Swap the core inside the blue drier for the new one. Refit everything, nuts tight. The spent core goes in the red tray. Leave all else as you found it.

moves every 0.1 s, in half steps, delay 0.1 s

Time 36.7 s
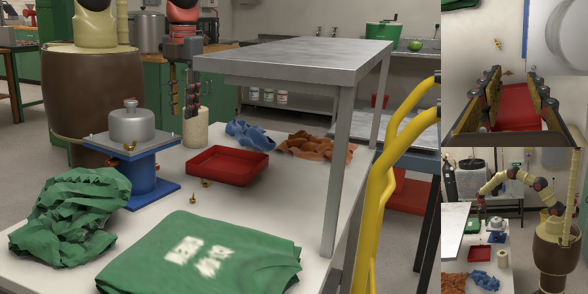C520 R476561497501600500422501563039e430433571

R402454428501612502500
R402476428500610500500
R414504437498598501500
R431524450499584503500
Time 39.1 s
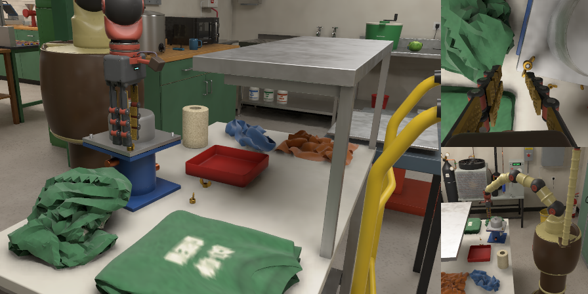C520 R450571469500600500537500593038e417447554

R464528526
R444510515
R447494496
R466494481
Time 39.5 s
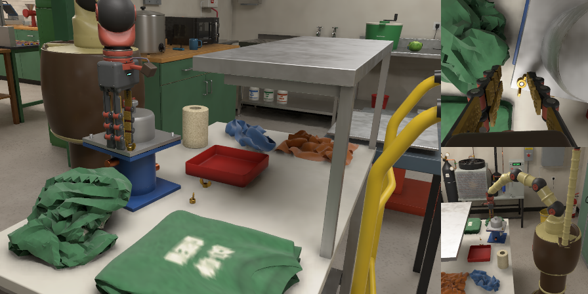C520 R443575474500600500537500593039e414445556

R495496456
R519496445
R534494466
R538486501
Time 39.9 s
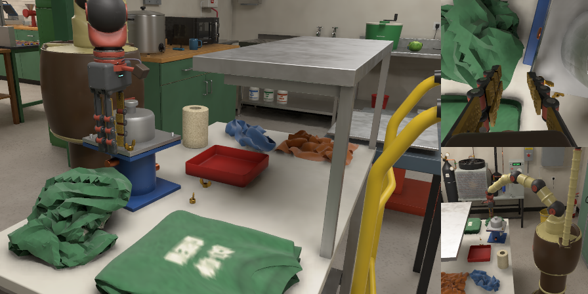C520 R443575465500600501537500593039e413450551

R539470530
R534460542
R519488544
R499522533
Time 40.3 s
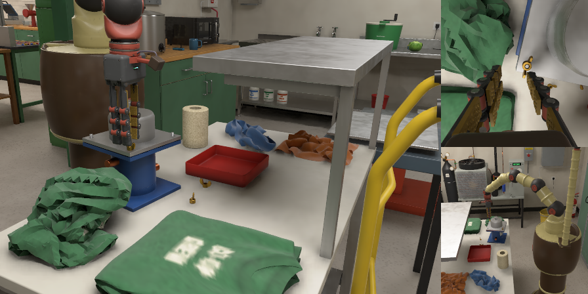C520 R450570470500600499537501593039e417447554

R468530524
R445512514
R447494496
R467492480
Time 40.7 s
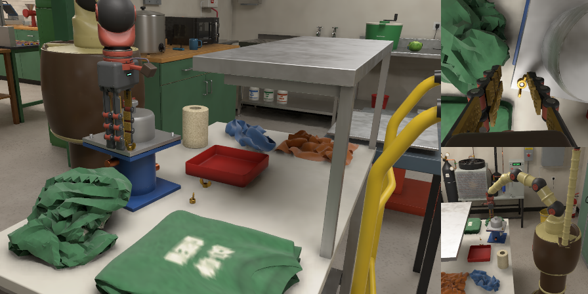C520 R443575474500600500537500593039e414445556

R496494458
R518496448
R532494467
R537488499
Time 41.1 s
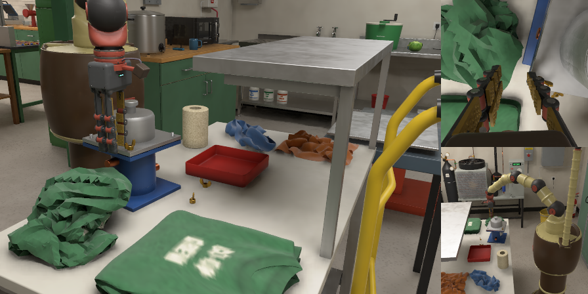C520 R443575465500600501537499593039e413450551

R538470529
R536460541
R521486543
R500524535
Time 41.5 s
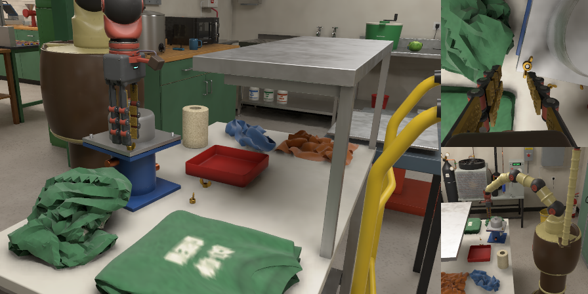C520 R450570470500600500537501593039e417447554

R468532524
R445512514
R447492496
R466492481
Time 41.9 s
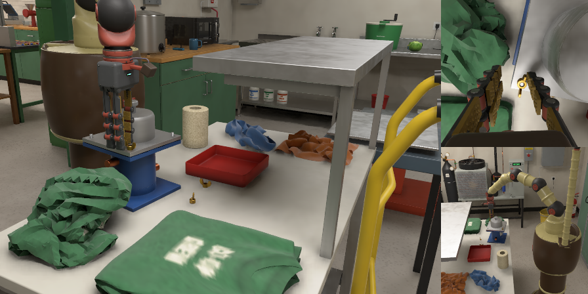C520 R443575474500600500537500593039e414445556

R496494458
R520496447
R534494466
R537488499
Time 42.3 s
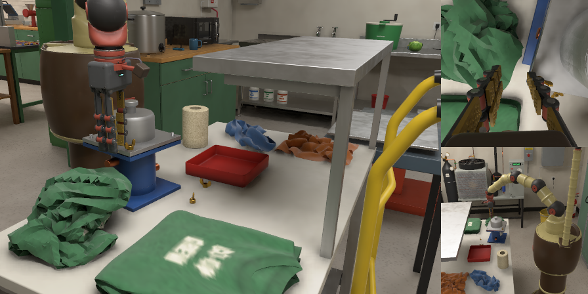C520 R442574466500600501537499593039e413450552

R538470529
R534460542
R521486543
R503524533
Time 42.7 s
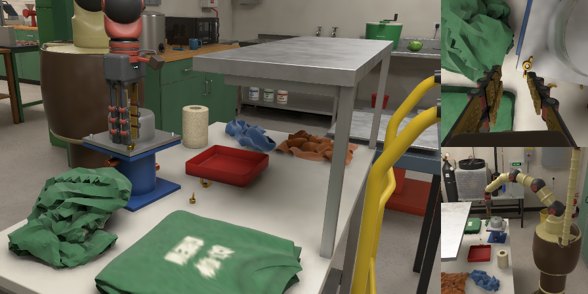C520 R450570470500600499537501593039e417446555

R494532517
hold
hold
hold
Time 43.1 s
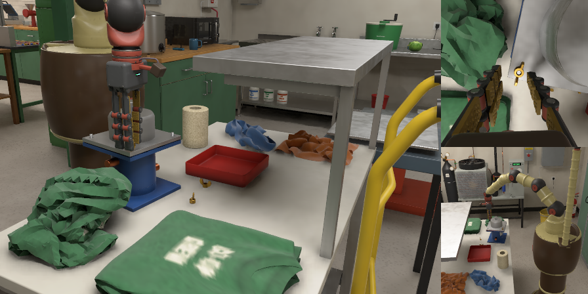C520 R450575473500600500537500593039e417447555

hold
hold
R473496509
R447496513
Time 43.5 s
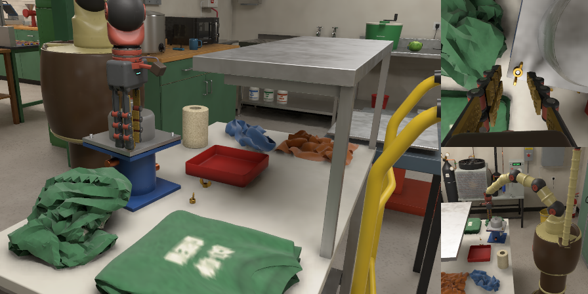C520 R450575473500600500537500593039e417446555

R444496500
R464496479
R494496455
R517496446
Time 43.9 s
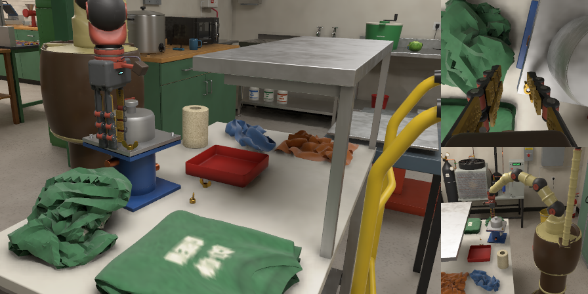C520 R441574472500600500537500593039e412445555

R532494467
R536488502
R539470530
R534460542
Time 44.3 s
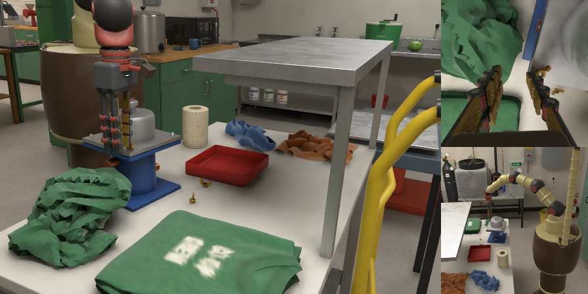C520 R446574466500600500537500593038e415451552

R521486543
R499524533
R468532524
R445510514
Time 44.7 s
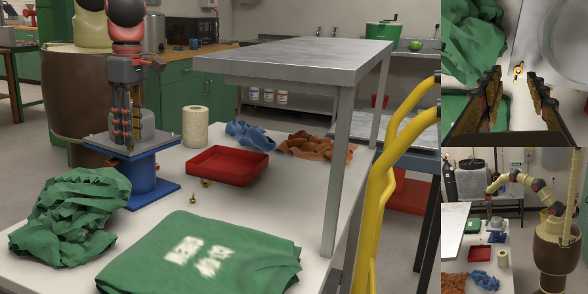C520 R449574473500600500537500593039e417446556

R448494498
R467492483
R495494456
R519496445
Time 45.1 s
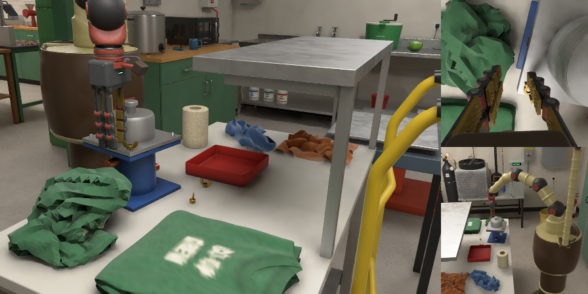C520 R440574471500600500537500593039e412445555

R534494466
R538488501
R538470529
R534460542
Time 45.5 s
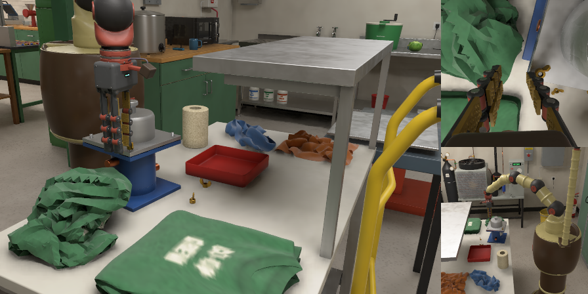C520 R447574466500600501537500593038e415451551

R521486543
R500524535
R474532520
R458510508
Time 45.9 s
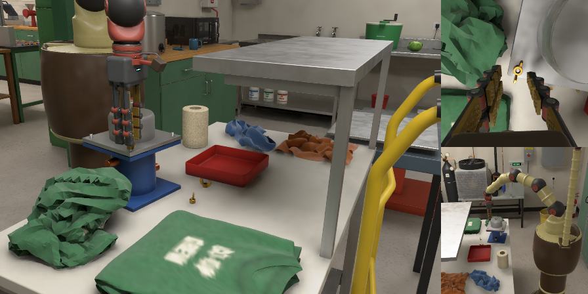C520 R449574474500600500537500593039e417446556

R459494501
R473494502
R511494510
R541496518500500500487
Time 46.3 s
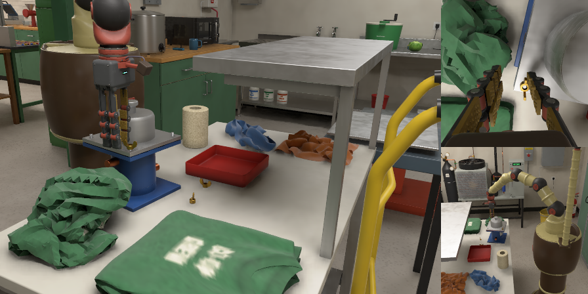C520 R443574473500600500537500593039e414444555

R539508519
R516518511
R498514504
hold
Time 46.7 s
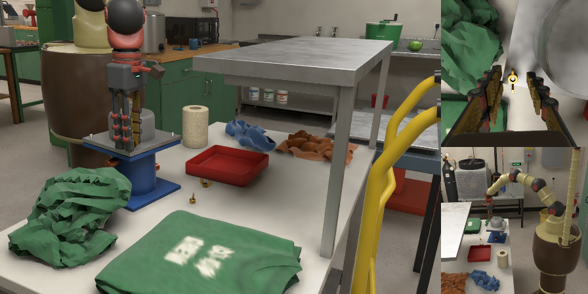C520 R449576476500600500537500593038e417446556

hold
R500494504500500500475
hold
hold
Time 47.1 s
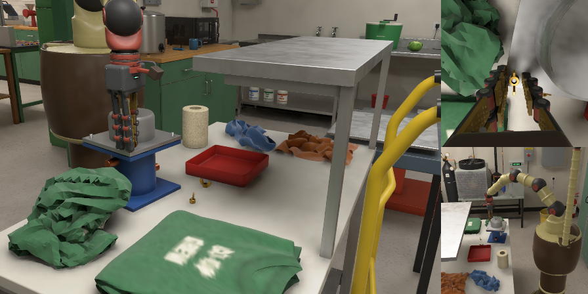C520 R448577475500600500537500593023e417446556

hold
hold
hold
R499496503500494500500
